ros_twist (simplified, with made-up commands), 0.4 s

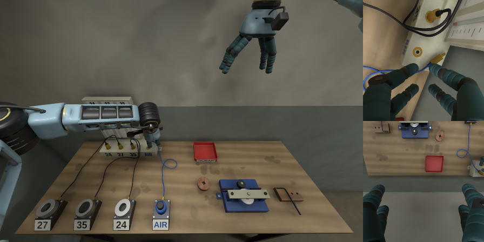R 532 -204 457, 0 0 -100, 0 100 0, 112, tips 19 -66 131, 19 66 131, -19 66 131, -19 -66 131. L 527 138 126, 34 16 -93, 87 33 37, 15, tips 19 16 131, 19 -15 131, -19 -15 131, -19 16 131. Base. Camera 139 -1 579, 75 -1 -66, -1 -100 0

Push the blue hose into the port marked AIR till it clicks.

right_twist: {linear: {x: 0.000, y: -0.001, z: 0.000}, angular: {x: 0.00, y: 0.00, z: 0.00}}
right_gripper: {position: 0.112}
right_thumb: {thumb_x: 0.000, thumb_y: 0.000, thumb_z: 0.000}
right_index: {index_x: 0.000, index_y: 0.000, index_z: 0.000}
right_middle: {middle_x: 0.000, middle_y: 0.000, middle_z: 0.000}
right_ring: {ring_x: 0.000, ring_y: 0.000, ring_z: 0.000}
left_twist: {linear: {x: 0.015, y: -0.014, z: 0.011}, angular: {x: 0.48, y: 0.15, z: -0.48}}
left_gripper: {position: 0.014}
left_thumb: {thumb_x: 0.000, thumb_y: 0.000, thumb_z: 0.000}
left_index: {index_x: 0.000, index_y: 0.000, index_z: 0.000}
left_middle: {middle_x: 0.000, middle_y: 0.000, middle_z: 0.000}
left_ring: {ring_x: 0.000, ring_y: 0.000, ring_z: 0.000}
cmd_vel: {linear: {x: 0.000, y: 0.000}, angular: {z: 0.000}}
